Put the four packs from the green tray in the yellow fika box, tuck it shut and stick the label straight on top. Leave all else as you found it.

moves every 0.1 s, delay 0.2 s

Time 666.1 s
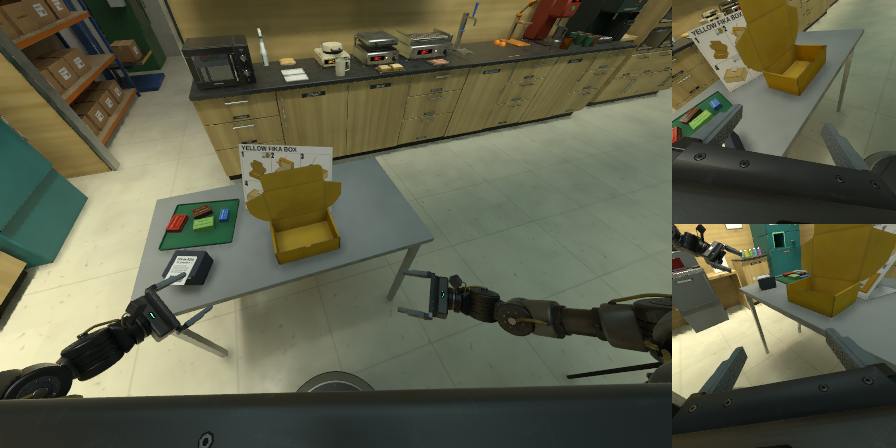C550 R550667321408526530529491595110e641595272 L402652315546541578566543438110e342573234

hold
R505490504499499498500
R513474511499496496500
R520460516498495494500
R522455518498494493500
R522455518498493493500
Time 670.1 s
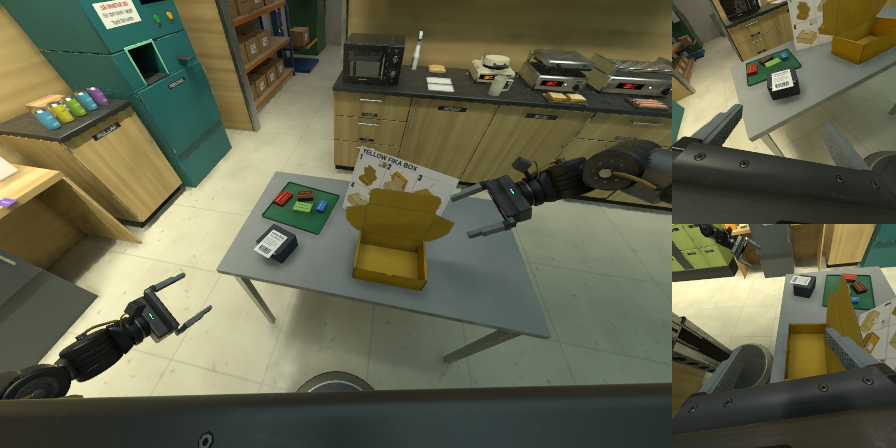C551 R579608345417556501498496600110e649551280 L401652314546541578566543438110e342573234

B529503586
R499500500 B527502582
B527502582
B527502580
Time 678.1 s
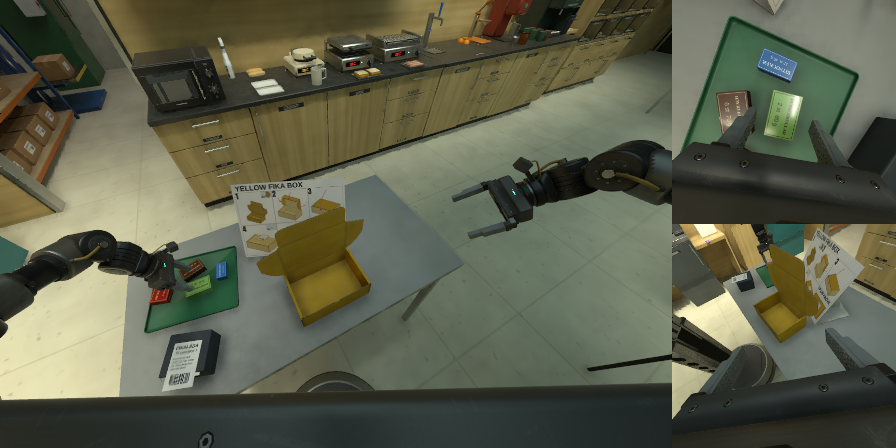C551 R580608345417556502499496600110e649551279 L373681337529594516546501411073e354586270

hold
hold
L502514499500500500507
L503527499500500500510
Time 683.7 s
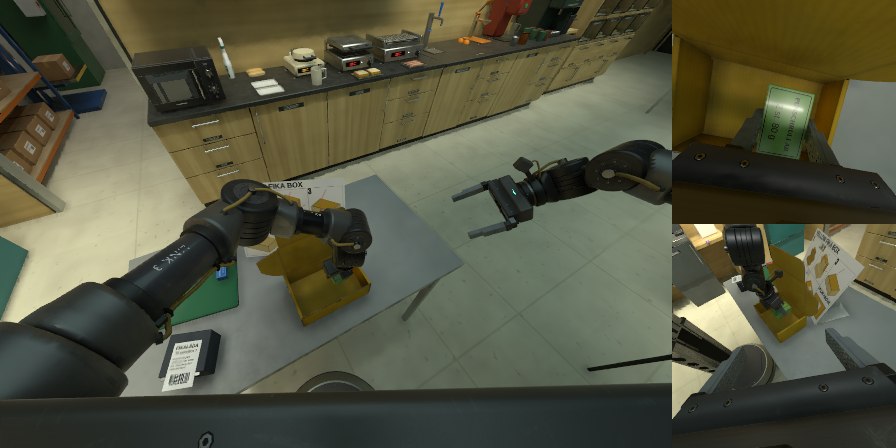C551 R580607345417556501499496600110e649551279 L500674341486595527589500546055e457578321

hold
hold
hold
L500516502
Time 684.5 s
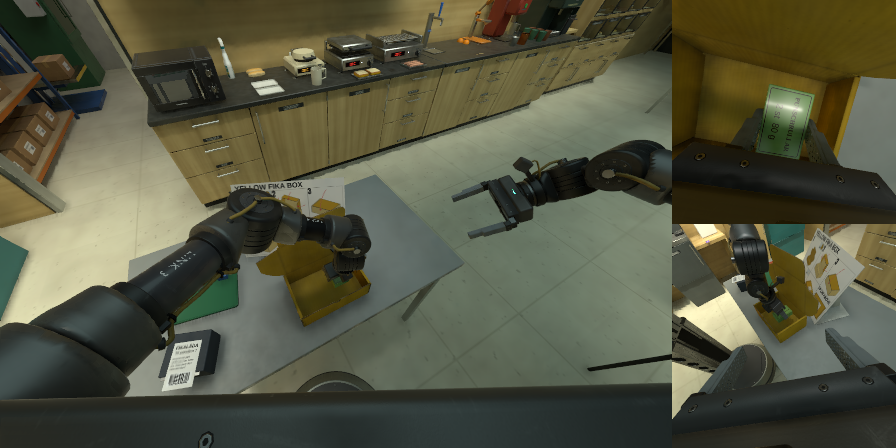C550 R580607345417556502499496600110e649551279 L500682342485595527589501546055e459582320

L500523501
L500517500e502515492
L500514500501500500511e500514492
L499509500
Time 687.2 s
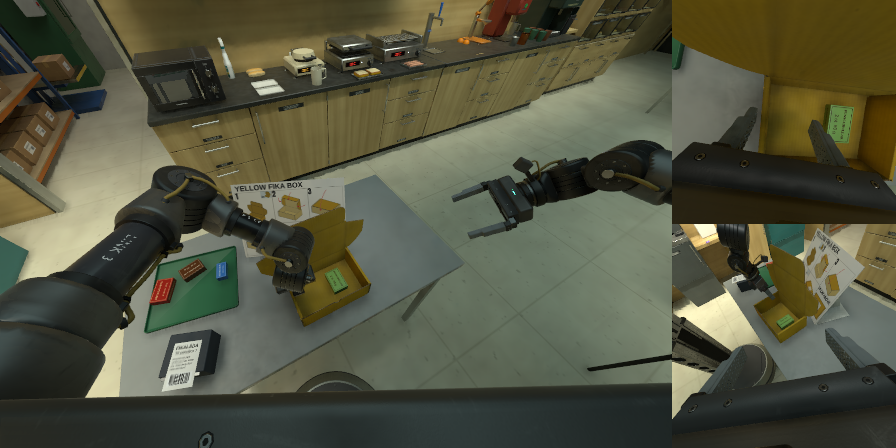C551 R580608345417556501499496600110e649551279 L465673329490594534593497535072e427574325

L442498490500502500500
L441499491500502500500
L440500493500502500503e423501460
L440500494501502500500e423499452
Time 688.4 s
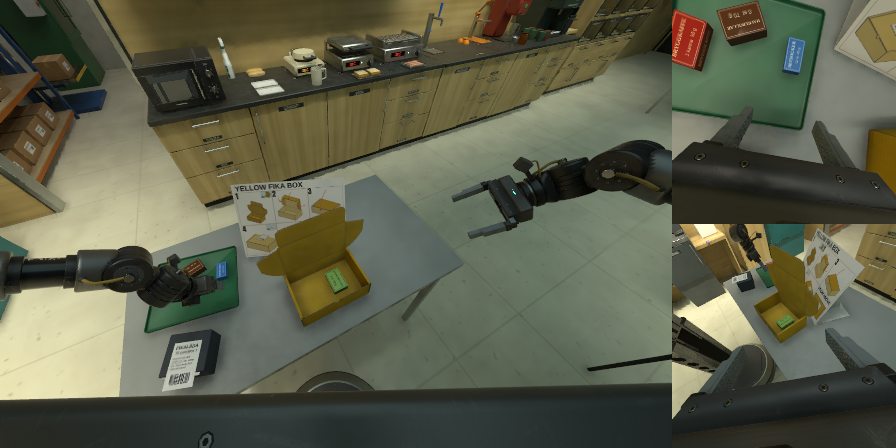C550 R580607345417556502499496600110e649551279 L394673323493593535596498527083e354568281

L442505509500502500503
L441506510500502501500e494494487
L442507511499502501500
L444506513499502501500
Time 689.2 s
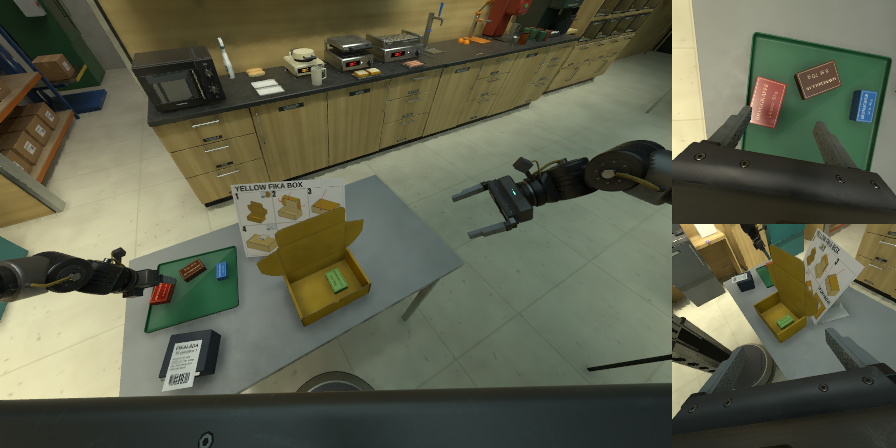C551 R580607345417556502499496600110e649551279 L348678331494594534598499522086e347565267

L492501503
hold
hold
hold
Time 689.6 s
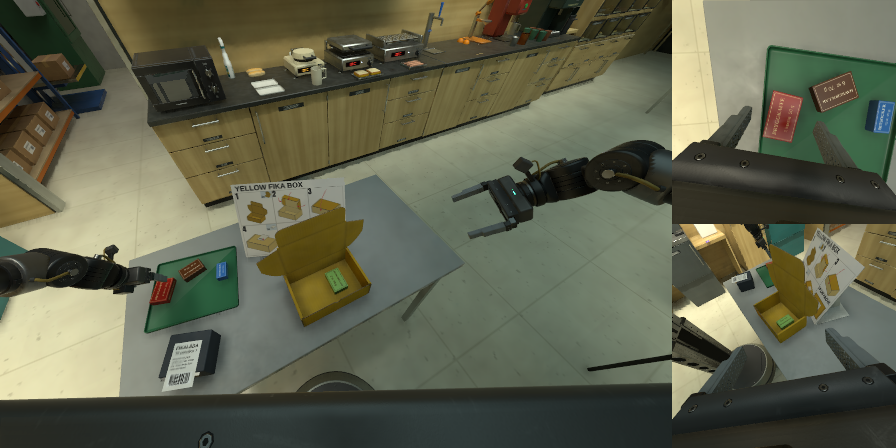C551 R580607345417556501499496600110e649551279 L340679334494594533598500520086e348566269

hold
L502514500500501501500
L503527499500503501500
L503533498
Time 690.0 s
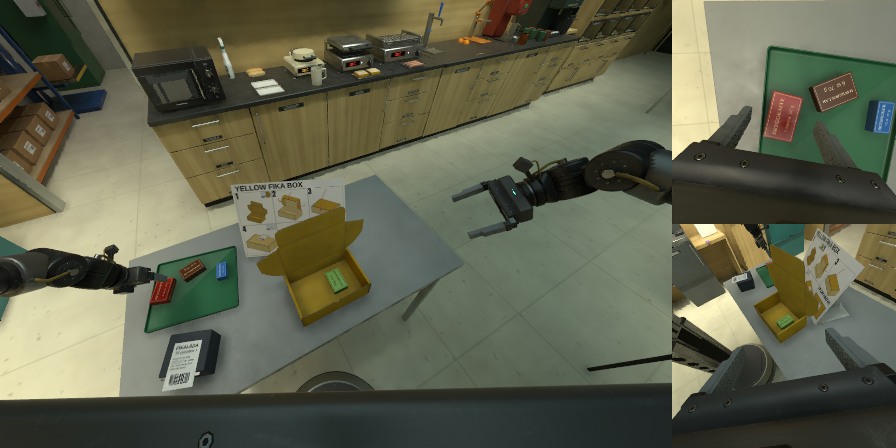C550 R580607345417556502499496600110e649551279 L340679334493594533598500520086e348566270

L501528499500502500500
L501525500
L501522499
L501513499
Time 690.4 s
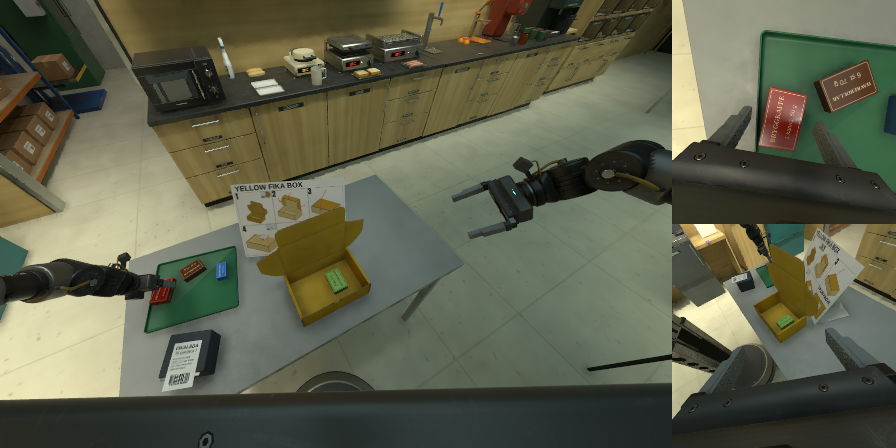C551 R580607345417556501499496600110e649551279 L341692334494594533599500516086e352574273

hold
L500500501
L500500500500500500460
L500500500500500500460
L500500500500500500460
L500500500
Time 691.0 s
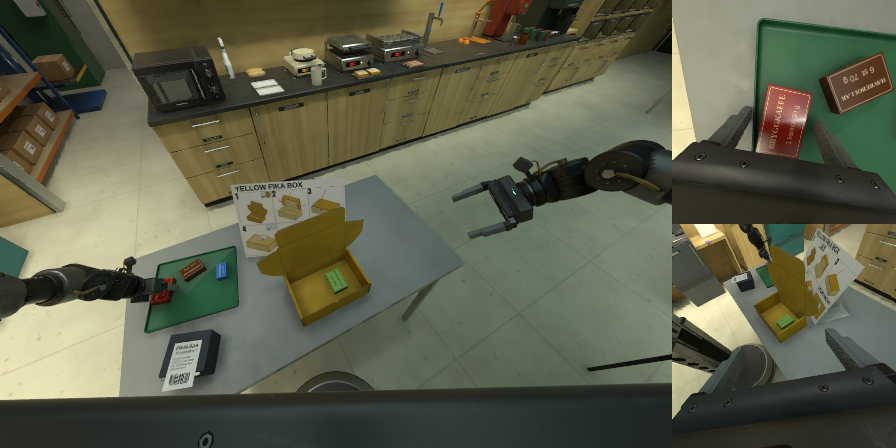C550 R580607345417556502499496600110e649551279 L342696334494594533599500516086e354579276

L500500500500500500473
hold
hold
hold
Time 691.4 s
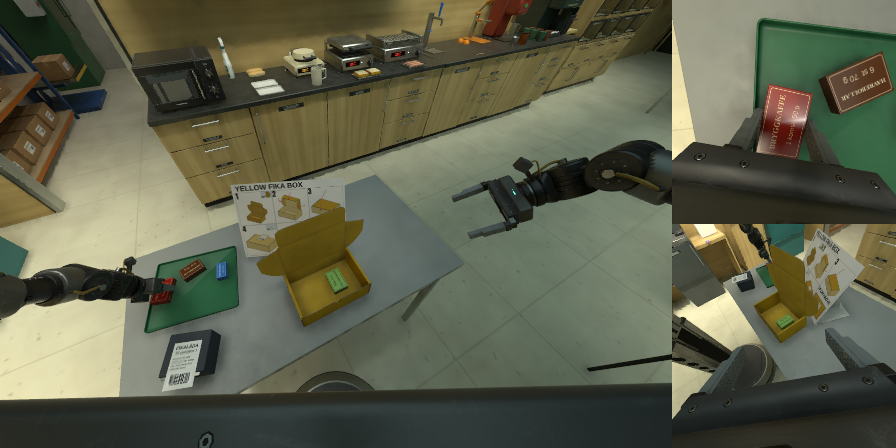C551 R580607345417556501499496600110e649551279 L342696334494594533599500516057e354579276

L503487497499499500500
L509476494497499500500
L524471487496498501500
L539476479494497501500
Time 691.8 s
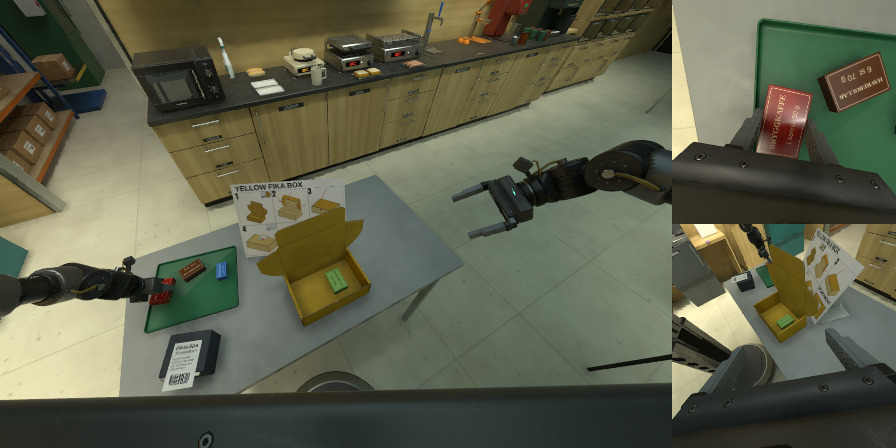C551 R580607345417556501499496600110e649551279 L342693333494594533599501517056e354578275

L549479477495497501500
L552482479496497500500
L554484481497497500500
L554485482498497500500
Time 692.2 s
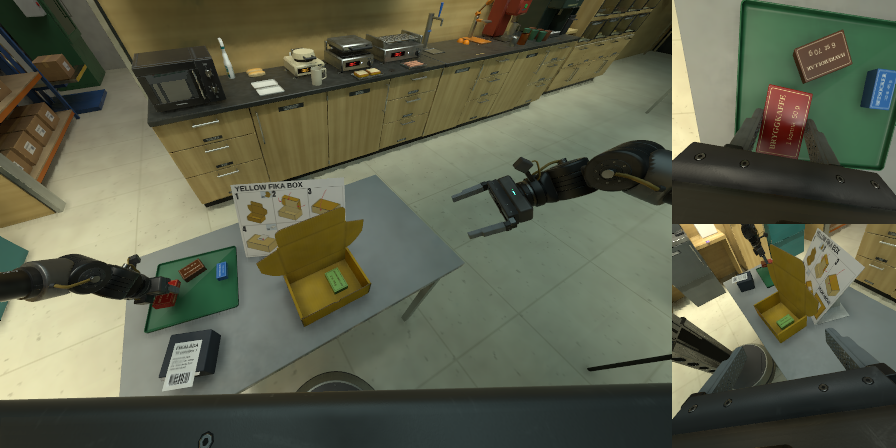C550 R580607345417556501499496600110e649551280 L358684325491596526598503520056e349569271

L555486485498497500500
L556487486498497500500
L557487489498496500500e516504530
L557488490e523504538
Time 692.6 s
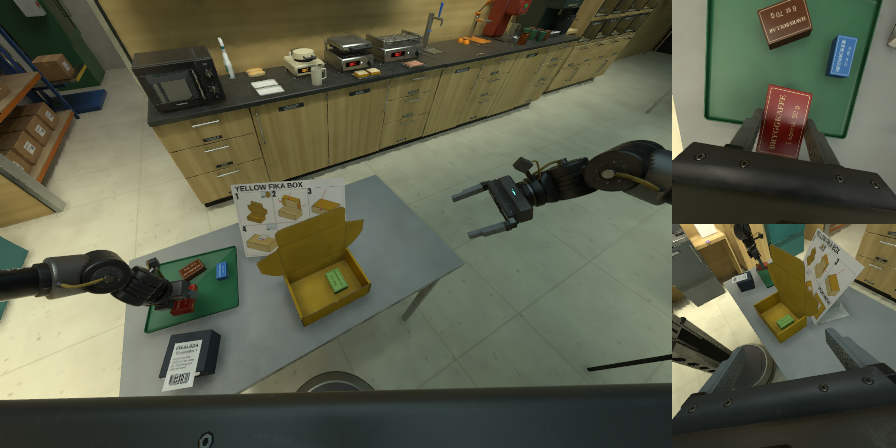C550 R580607345417556501499496600110e649551279 L379678318490597523597504525056e349567272

L558490493499497500500
L558491495499497501500
L558492497499496501500
L559492499500497501500
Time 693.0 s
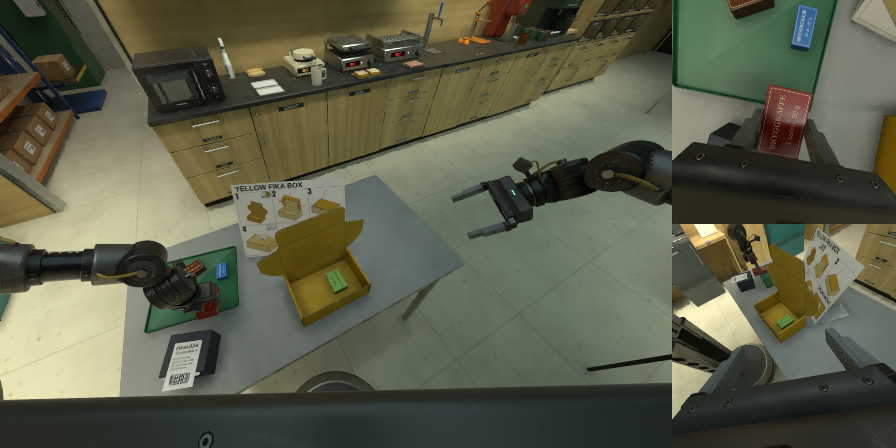C551 R580608345417556501499496600110e649551279 L402673315489597522596505529056e357569285

L559494502500497500500
L559494504500497500500e567503549
L558496506500496500500e574494547
L558496508501496501500e580487544
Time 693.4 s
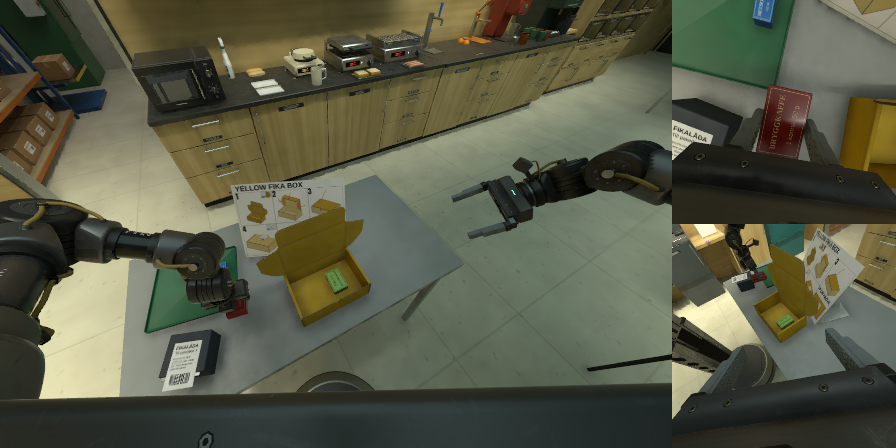C551 R580608345417556501499496600110e649551279 L425671315488597521594505533056e377574306

L557498511501497501500e578488533
L557499513501497500500e571494521
L557501515502497500500e566495515
L555502518503497499500e563492510
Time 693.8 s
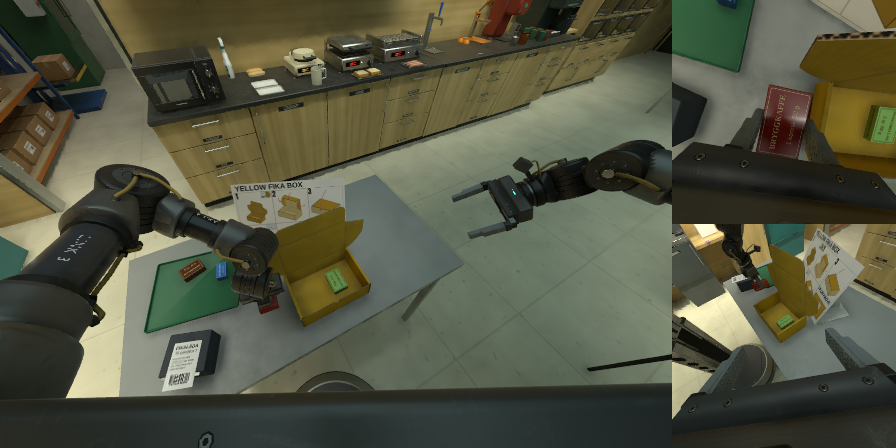C551 R580608345417556501499496600110e649551279 L448669318486597522593506537056e407571322

L553504521503497499500
L551506523504496499500
L543509521505496499500
L533510518507496499500
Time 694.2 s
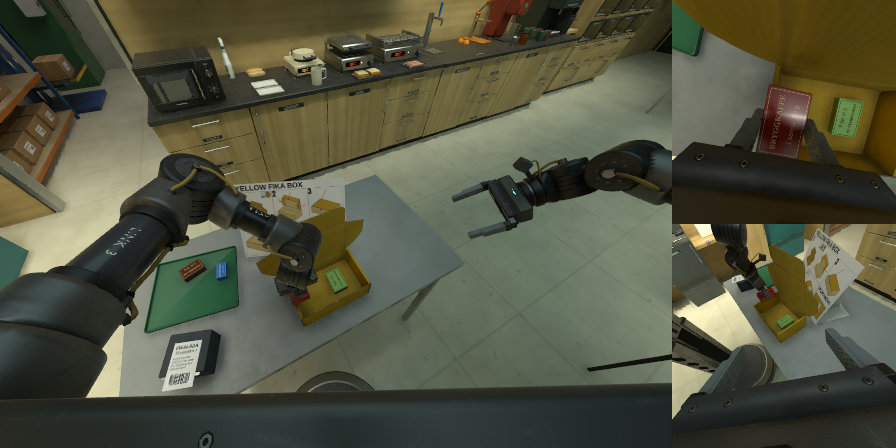C550 R580607345417556502499496600110e649551279 L471671326485596524591504542056e433568327

L519507512505497499500
hold
hold
hold
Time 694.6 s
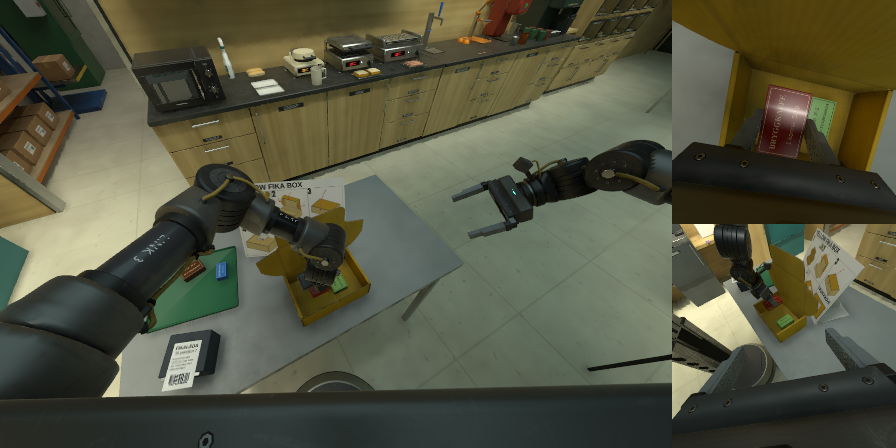C551 R580608345417556501499496600110e649551279 L482674332484594530589500546056e446573325

hold
L499515501
L499531502
L498540503
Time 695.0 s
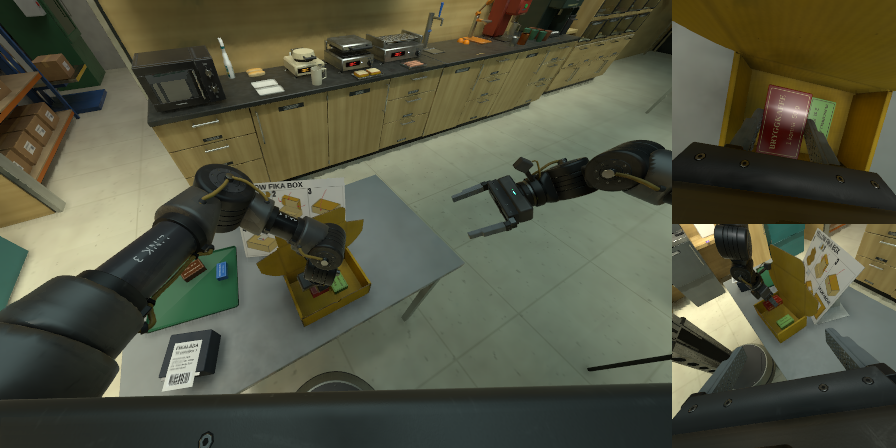C551 R580607345417556501499496600110e649551279 L482674332485594530589500546056e446573325

L498538503501500500500
L498530501e498527490
L499521500e497521492
L499515500
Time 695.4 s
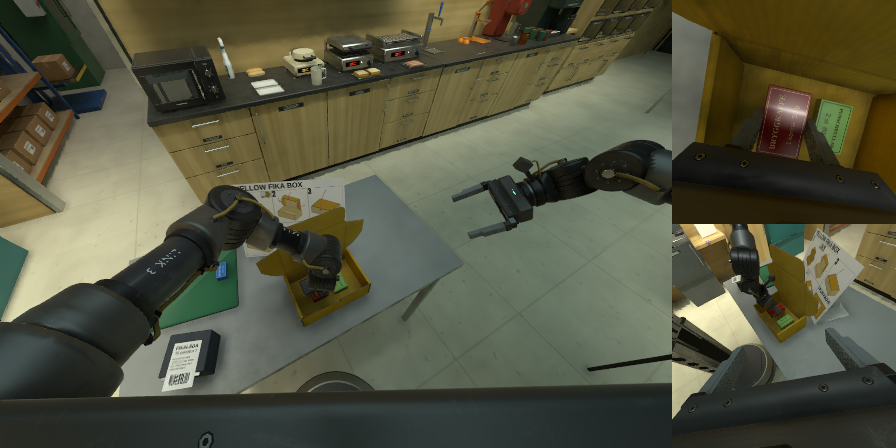C551 R580607345417556501499496600110e649551279 L482689333484594530589500546056e447583322

L499513500500500500511
L500508500
hold
hold
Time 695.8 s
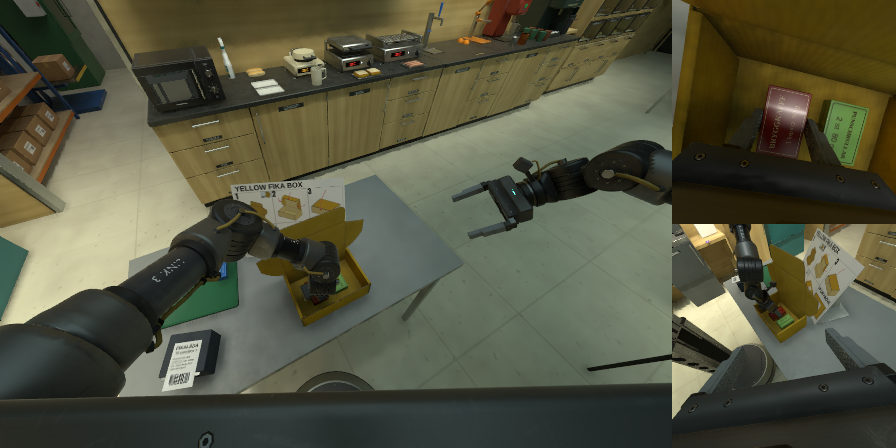C550 R580608345417556502499496600110e649551279 L481696333484594530589500546066e446590319

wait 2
L499484499
L499466498501501500500
L498453496502503499500
L493452492502505499503
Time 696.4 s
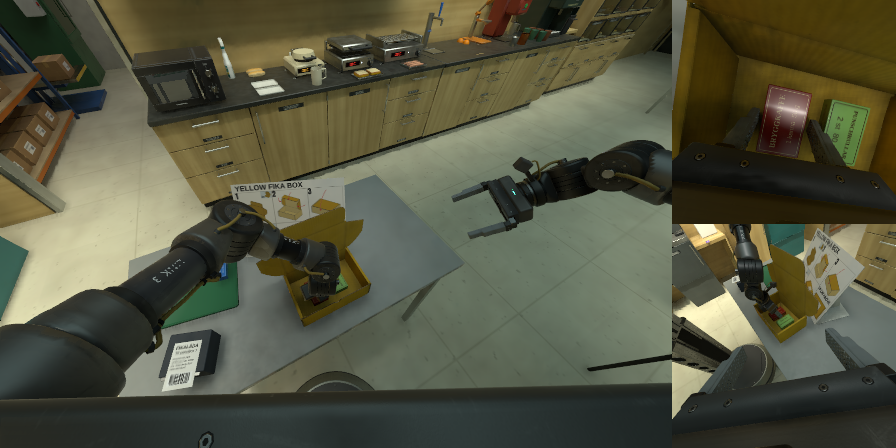C551 R580608345417556501499496600110e649551279 L481694333484594530589500546067e446589320

L477460490503509499500
L460471489503512499507e457475508
L447485488502513499500e445483502
L443494488502513500503e437489498
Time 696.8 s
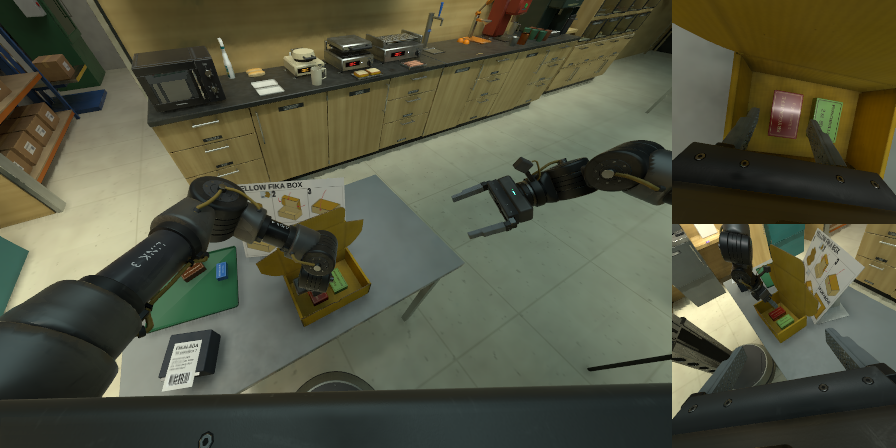C550 R579608345417556501499496600110e649551279 L478676331488593534592497540067e439578325

L443502489501513500500e426502486
L444506492500512501503e416508476
L445510493499512501500e409513463
L445514495499513501500e412511453
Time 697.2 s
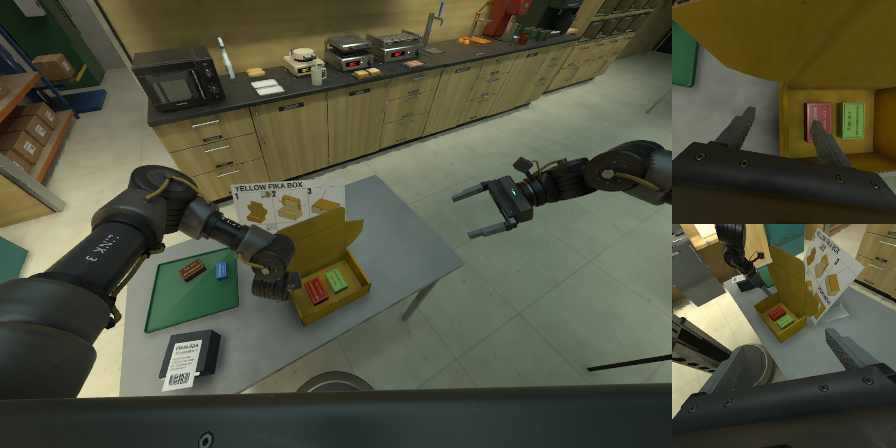C551 R580607345417556501499496600110e649551279 L457673326495592539597496522077e414573324

L447518499498515502500e425506452
L450519505497515502500e440503454
L456513517497515501500e455497463
L458505528498515500500
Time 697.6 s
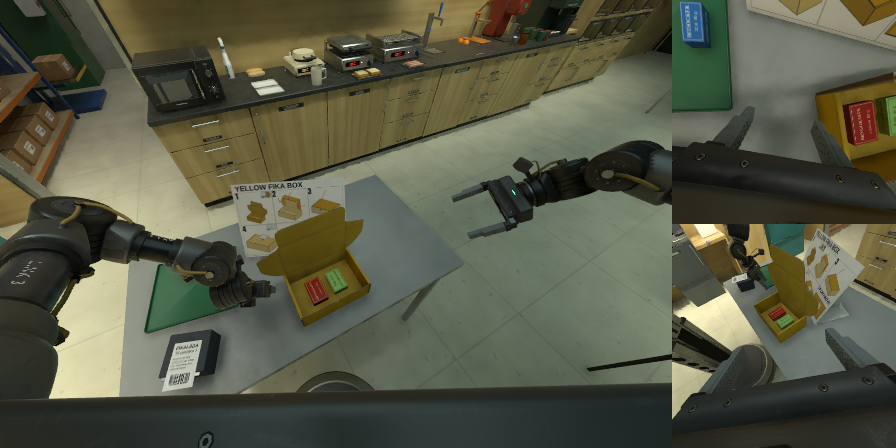C550 R580608345417556501499496600110e649551279 L435678325499593537600499505080e381577307

L456499532499515500500
L452499527499515500500
L448500521500515500500
L445499519500515499500e479492476
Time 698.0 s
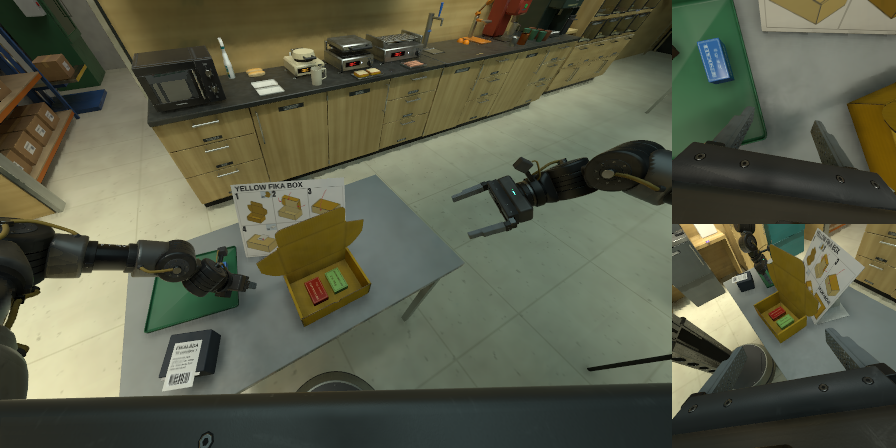C551 R580608345417556502499496600110e649551279 L417681334505594534599500484080e366574295

L446499517500515499500e484495480
L445499518500516500500
L447500518501517500500
L447500518501517500500
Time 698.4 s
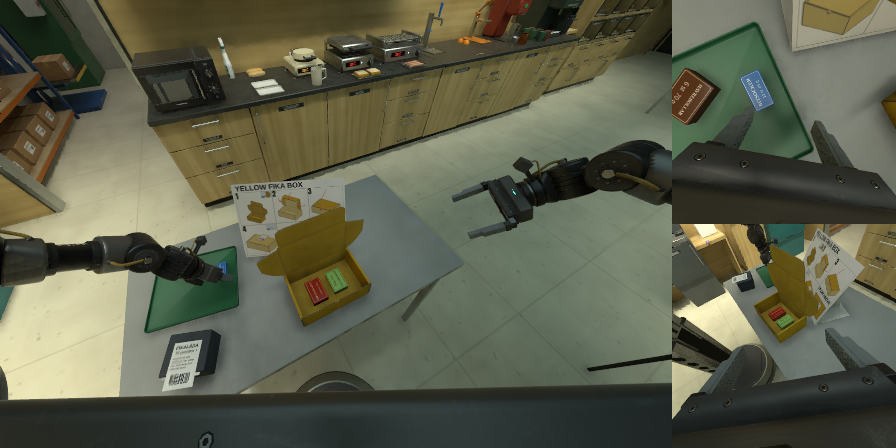C550 R580607345417556502499496600110e649551280 L395681342513594531593499464080e359570287

L448500518501518500500
L450501518500518500500
L458501517501515500500
L468501514501512500500
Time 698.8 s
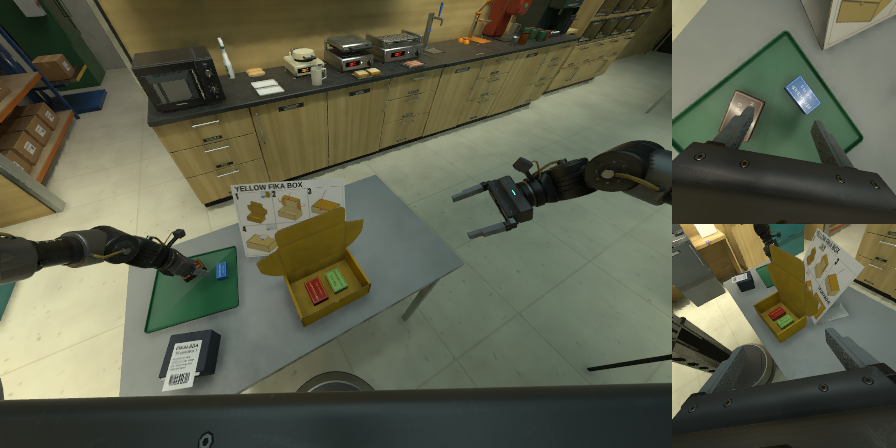C551 R580608345417556502499496600110e649551279 L374681349520594528582499443080e358570286

L482500508
hold
hold
hold
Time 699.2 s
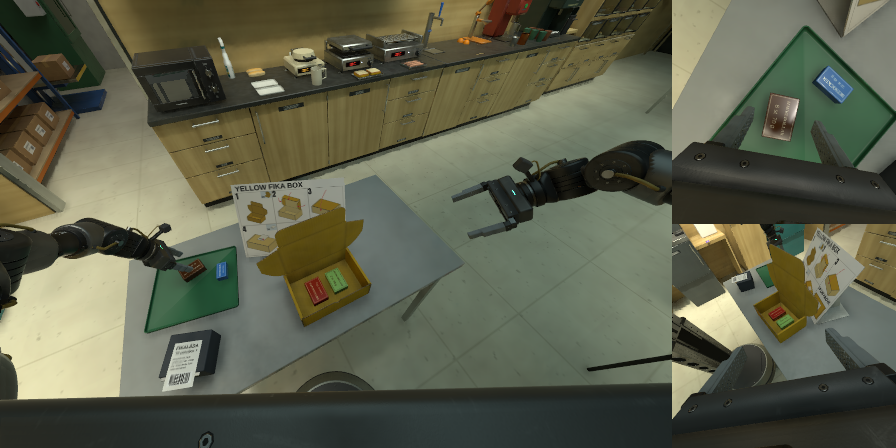C551 R580608345417556502499496600110e649551279 L361682354525594525571499429080e363574291

L499513500500500501500
L499527500
L500533499
L500528499
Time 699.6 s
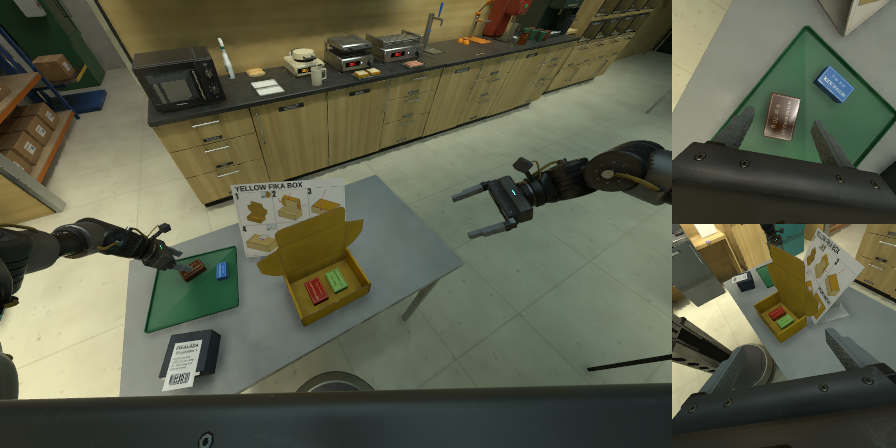C550 R580608345417556502499496600110e649551280 L360683355525594525571500430080e363575292

L500524499
L500520499
L500512500
hold
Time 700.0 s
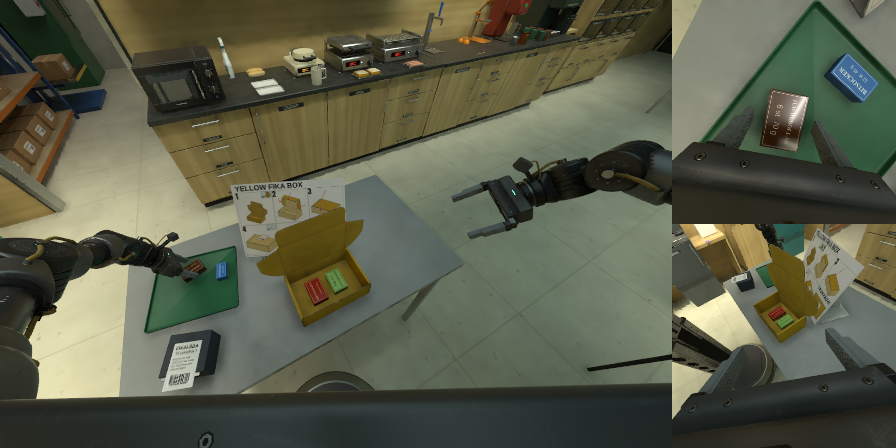C551 R580608345417556501499496600110e649551279 L360695354525594525571500429080e370586294

hold
L500500500501500501460
L500500500501500500460
L500500499500500500460
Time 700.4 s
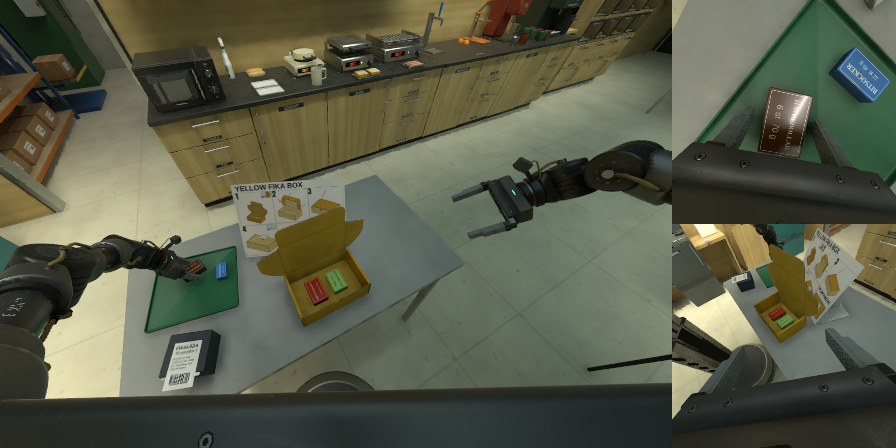C551 R580608345417556502499496600110e649551279 L360698354524594525571500430080e373590294

hold
L500500500500500500472
hold
hold
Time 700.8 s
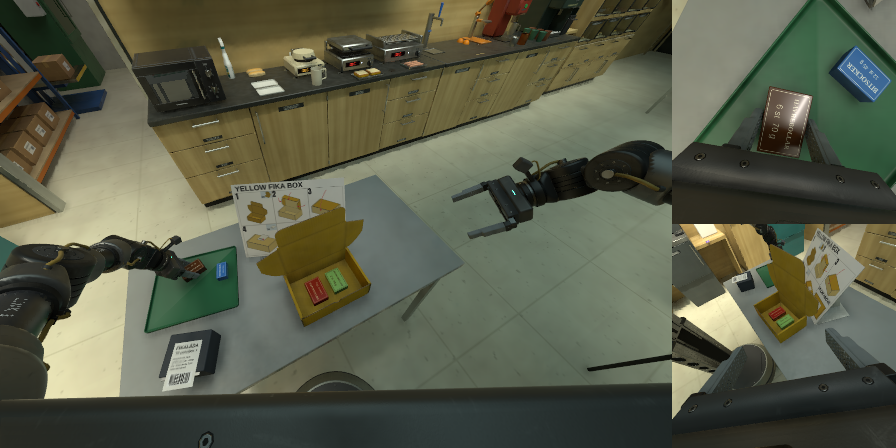C550 R580608345417556502499496600110e649551279 L360698354524594525571501430054e373590294

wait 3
L502488499500499500500
L507478497500498499500
L522474491500493498500e468467482
L540479483499489498500e469475475
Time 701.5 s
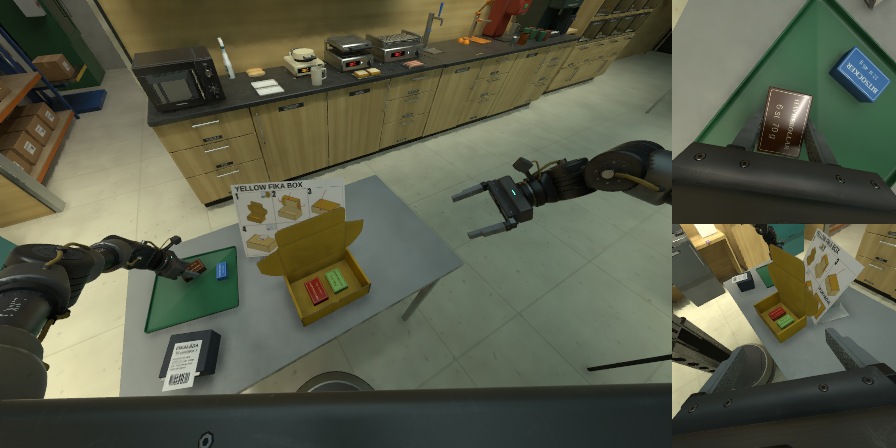C551 R580608345417556501499496600110e649551279 L361697354524594525571501430053e371589293

L550482481499486499500e474481475
L553484481499485499500e483487483
L554488482499485499500
L555490482499485499500
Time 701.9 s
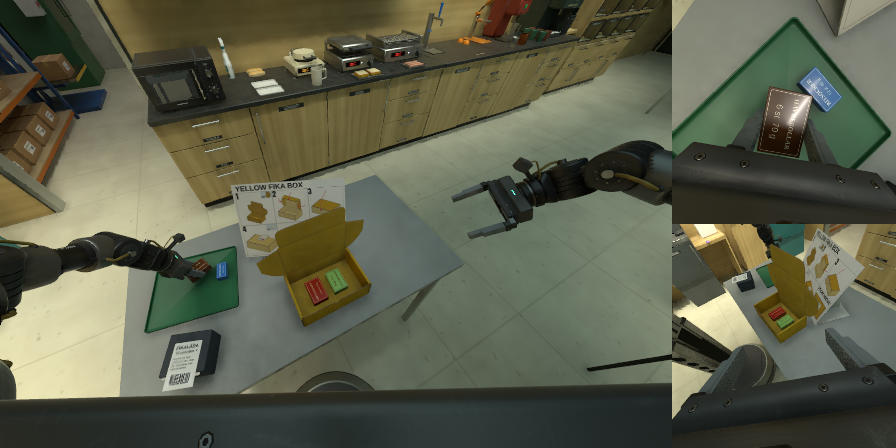C550 R580608345417556501499496600110e649551280 L374688349521594528580500440053e360577285

L555493482500484499500
L554493483500484499500
L554494481499484500500
L554495481499483500500
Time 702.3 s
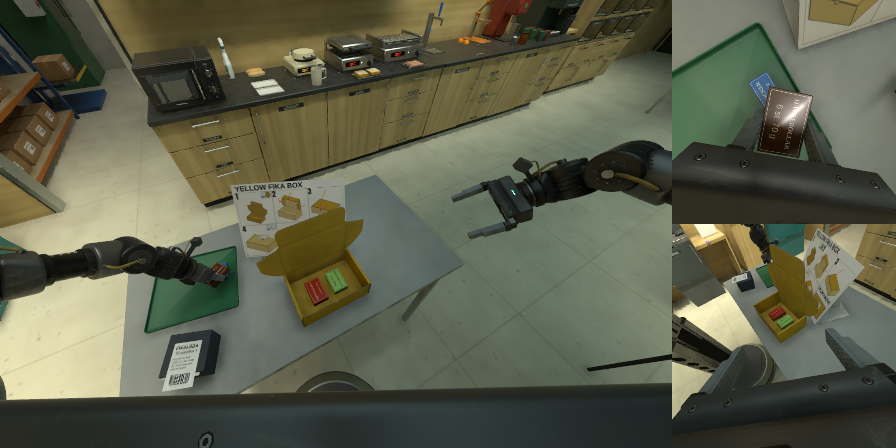C551 R580608345417556501499496600110e649551279 L395684342516594532591499459053e357576282

L552497478499483501500e521513522
L550497474500483501500e525515524
L545496467500483501500e528516524
L540495462499482501500
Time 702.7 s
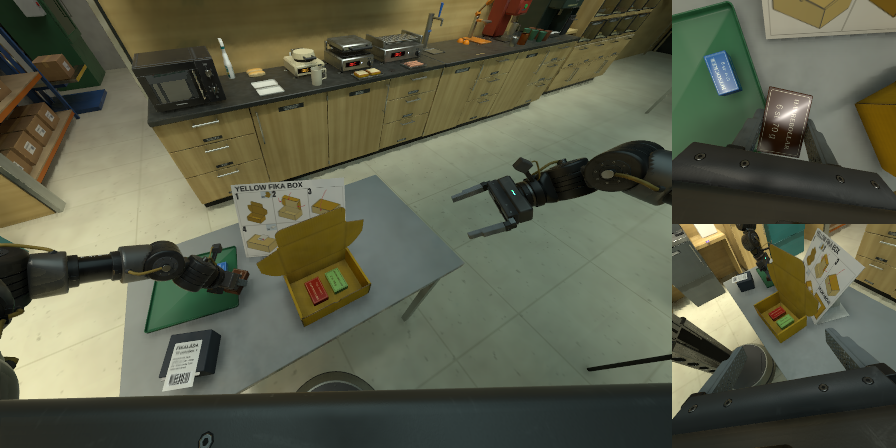C550 R580608345417556501499496600110e649551279 L416682334508594534598498481053e363581288

L543490469499484500500
L549485481499486500500e562508548
L554482496499488500500e579495557
L554483505499490501500e590480557
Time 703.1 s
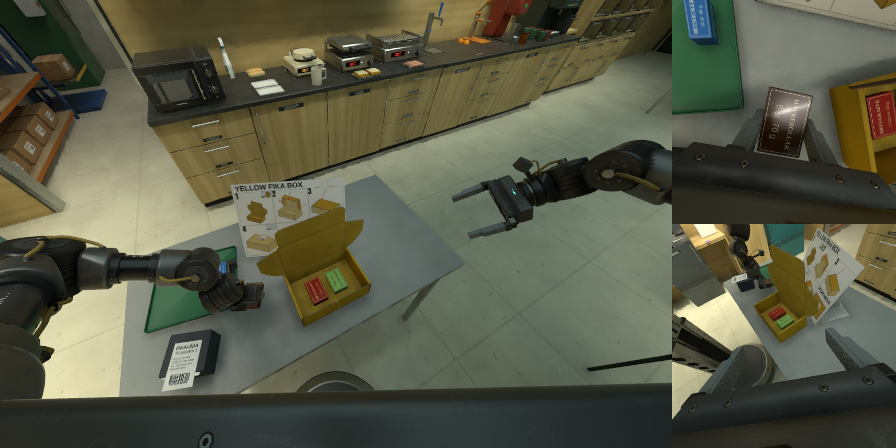C550 R580607345417556501499496600110e649551280 L434679321499594534600499505053e375587298

L555486512500490501500e592469551
L553489515500491501500e589465538
L552492517499491501500e582467525
L552494520499491501500e571477514
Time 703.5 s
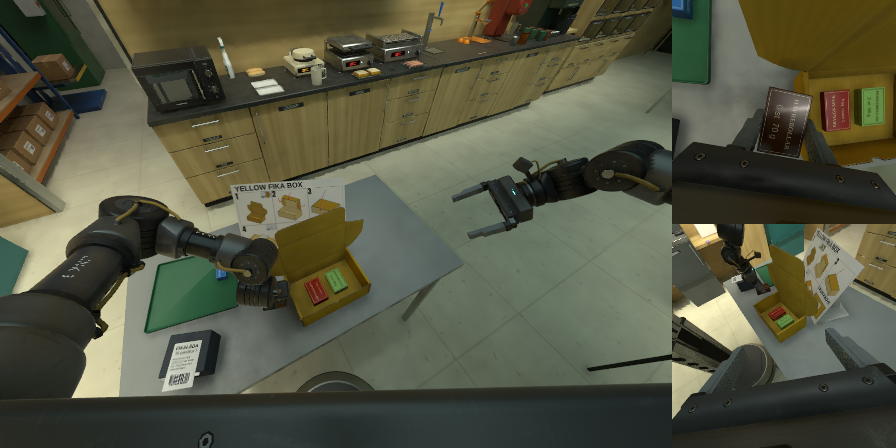C551 R580608344417556501499496600110e649551279 L455673321495594534598498519053e407582319

L552497523500491501500e559491505
L552500525501491500500e550500499
L551503526501491500500e549503495
L549505526501491500500
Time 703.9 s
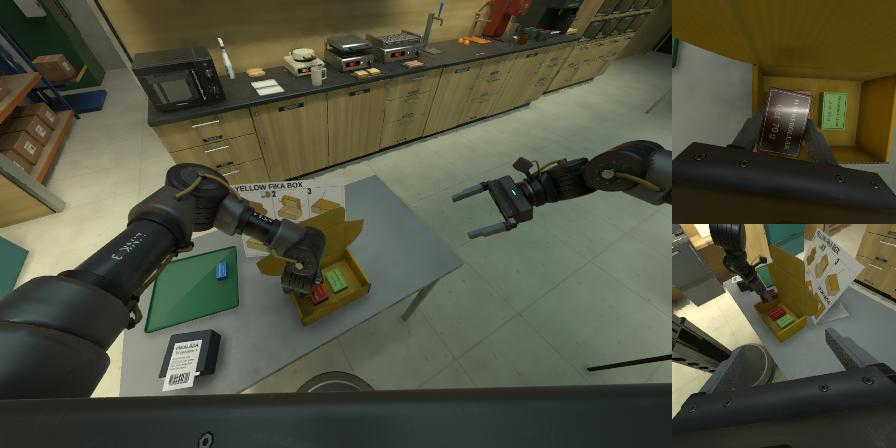C550 R580607345417556502499496600110e649551280 L477671329490594532595500531053e436573326

L542507523501492500500
L532508519501493500500
L518505511501496500500
hold
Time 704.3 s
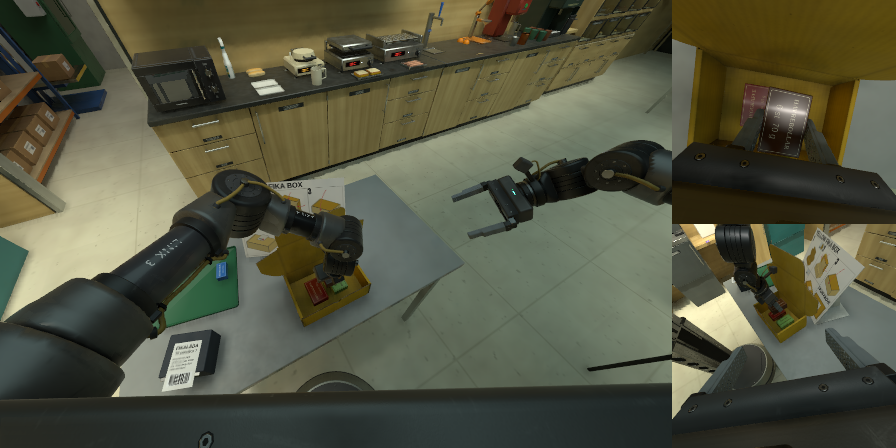C551 R580608345417556501499496600110e649551279 L496673339485594531590500543053e456575323

hold
L498500500500500500500
hold
hold
